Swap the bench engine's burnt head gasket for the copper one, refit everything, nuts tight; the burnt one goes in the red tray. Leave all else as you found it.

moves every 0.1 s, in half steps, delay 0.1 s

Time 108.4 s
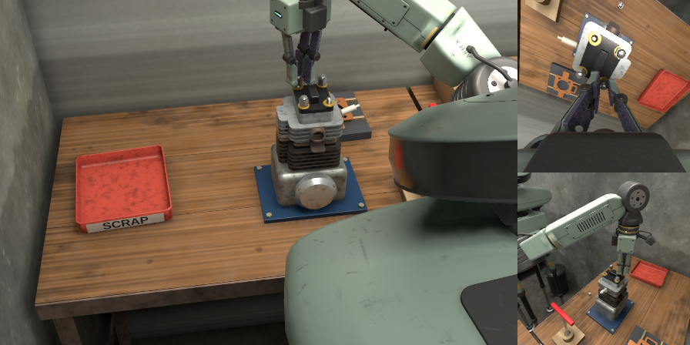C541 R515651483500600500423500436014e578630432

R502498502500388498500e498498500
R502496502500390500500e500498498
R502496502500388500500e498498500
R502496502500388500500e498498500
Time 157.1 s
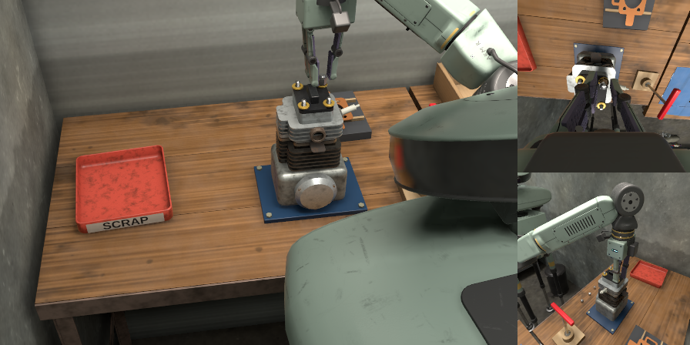C541 R525651485500600500599500516022e583629429

R500500498500612500500
R498500498502614500500
R500500498502614500500
R500500498500612502500
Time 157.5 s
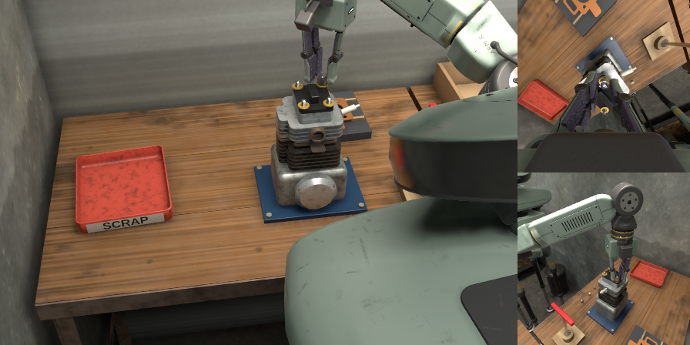C541 R525651484501600500580500440022e584624425

R500500500500614502500e499492494
R500500502500612500500
R500500500500612500500e500500500
R500498498500612500500
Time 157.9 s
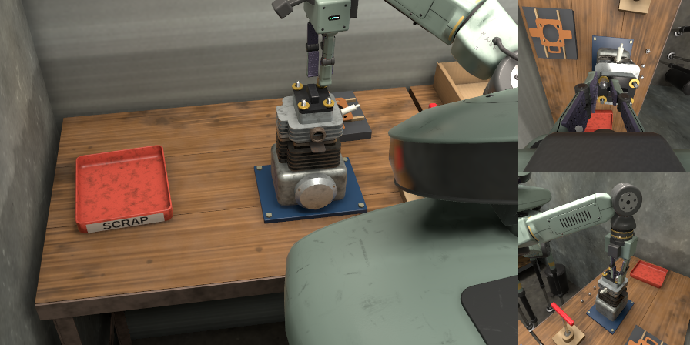C541 R525651484500600500510500400022e583621423

R500500500500612500500e502506502
R500500500500614500500
R500502500500612500500e501506504
R500500500502614500500e502502500
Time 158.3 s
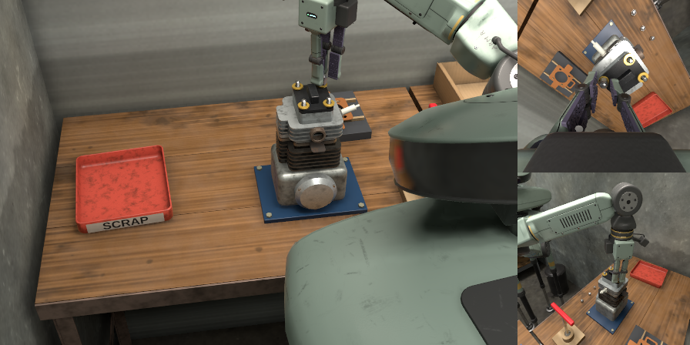C541 R525651484500600500434500425022e583621423

R500500500502614500500e501506504
R500500500500614500500
R500500502500612502500e500498500
R500500500500612500500e500500500
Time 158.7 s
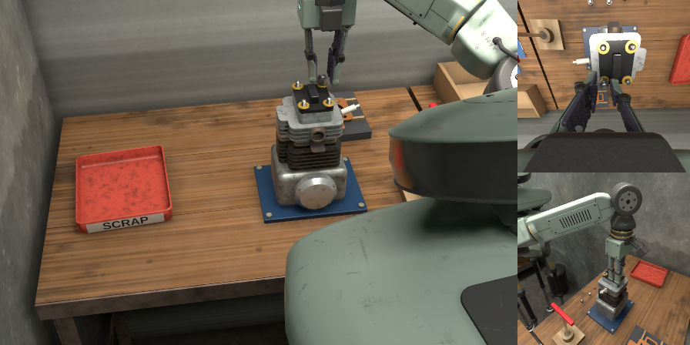C541 R525651484500600500400500500022e584621423

R500500500500614500500e502504502
R498500500500612500500e500500500
R498500500500612500500e500502502
R498500500500612500500e500502500
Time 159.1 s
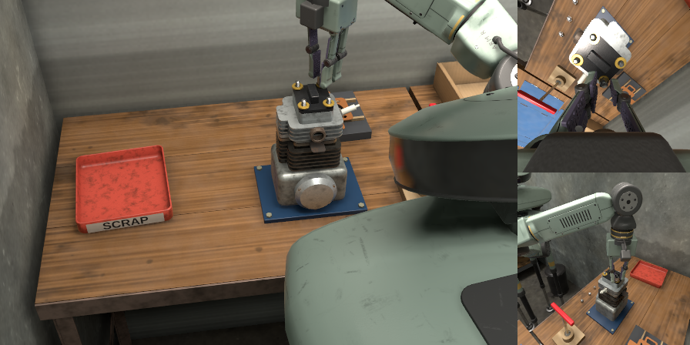C541 R525651484500600500433500574022e584621423

R498500502500606500500
R500502502500594500487
R500502500500562500500
hold
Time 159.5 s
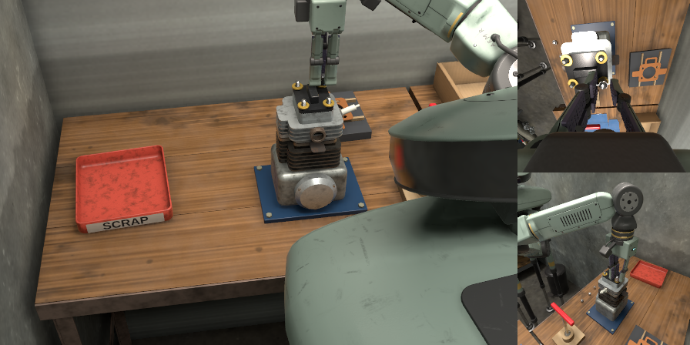C541 R524651484500600500503500600022e583619422

R500502500500482500500
R500502500500450500500
R500500498500418500500
R500500498500396500500
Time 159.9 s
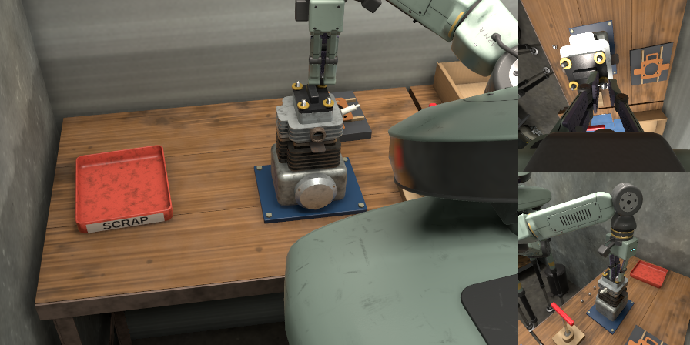C541 R524651484500600500496500600015e583620422

R500500498500390500500
R500500498500388500494
R500500498500386500500
R500500498500384500500e500532518
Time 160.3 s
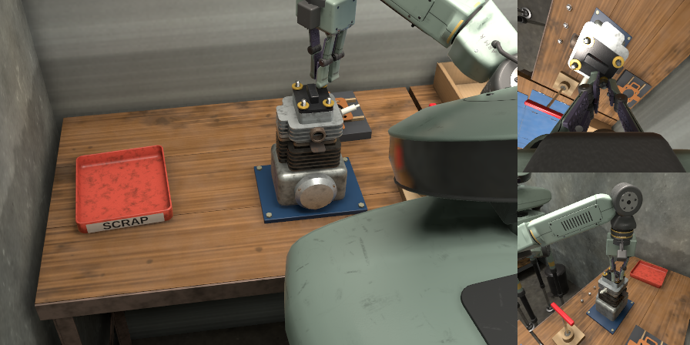C541 R524651484500600500427500569014e584625426

R502500498500386500500
R502500498500386500500
R502500498500388500500e502506502
R502500500500386500500e500498500
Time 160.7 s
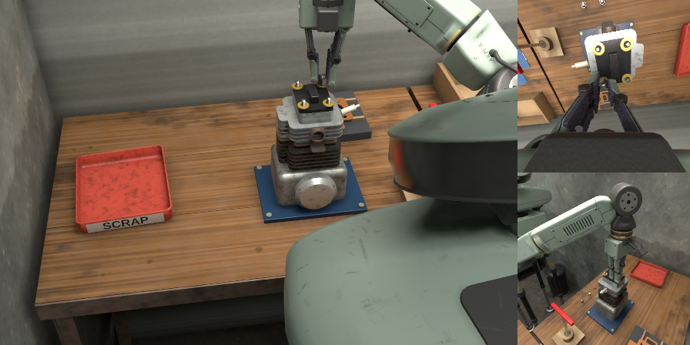C541 R525651484500600500400500491014e584631429

R502500500500386500500e500496498
R502500500500388500500e500498500
R502500500500388498500e500498500
R502500502500384498500e498498502
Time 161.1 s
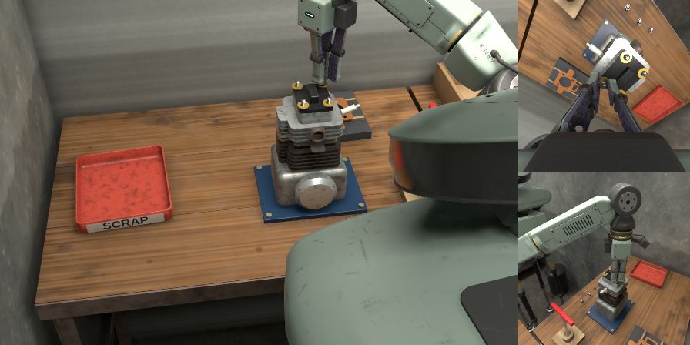C541 R525651484500600500439500421014e584630429

R502500502500388500500e498500502
R502500502500386500500e500500500
R502500502500388500500e498498502
R500500502500388498500e498498502
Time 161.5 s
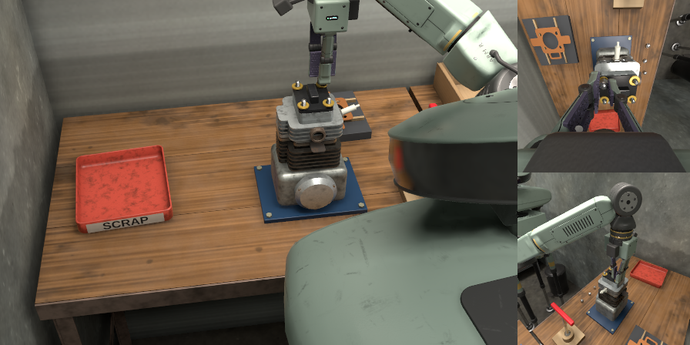C541 R525651484500600500519500402014e584630429

R500500502500386498500e498498500
R500500502500386500500e498498502
R500500502500386500500e498500502
R500500502500386500500e498500502
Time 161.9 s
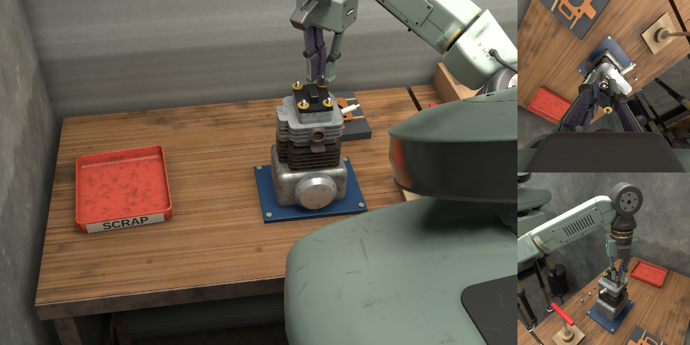C541 R525651485500600500585500448014e584630429

R500500502500388500500e498500502
R498500502500396498500e498498500
R500500502500434498500
R500500502500476500500
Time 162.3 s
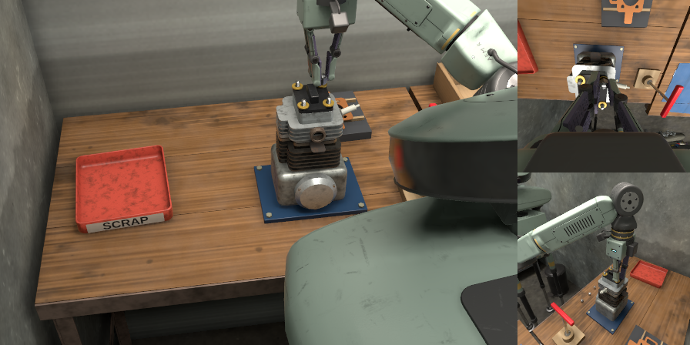C541 R525651485500600500596500526014e583630429

hold
hold
R500500502502504500510
R500500502502510500507
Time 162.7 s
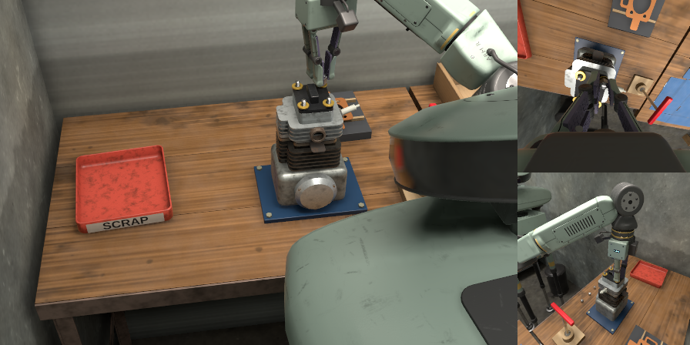C541 R525651485500600500593500537014e583630429

R500500500500532500500
R500500500500556500500
R502500500500584500500
R500500498502604500500
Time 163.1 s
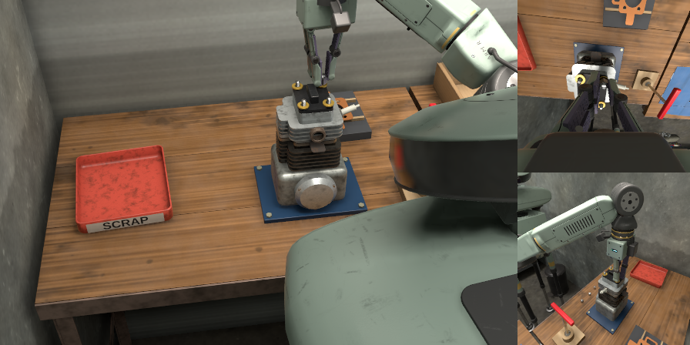C541 R525651485500600500599500516014e583629429

R500500498502612500500
R500500498500614500500
R500500500500612502500e498470481
R500500500500614502500
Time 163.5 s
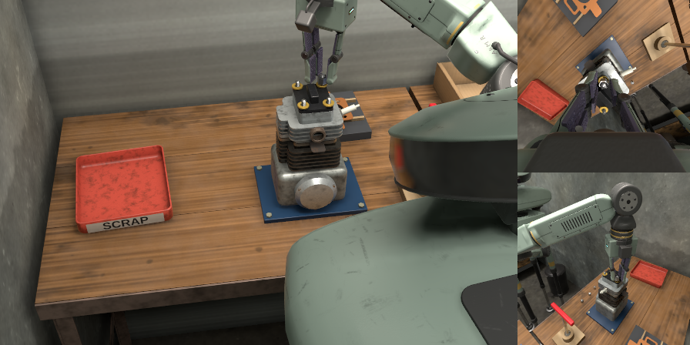C541 R525651484500600500581500441021e584625425

R500498500500614500500e499492494
R500498500500612500500
R500502500500612500500e500502502
R500500500500612500500
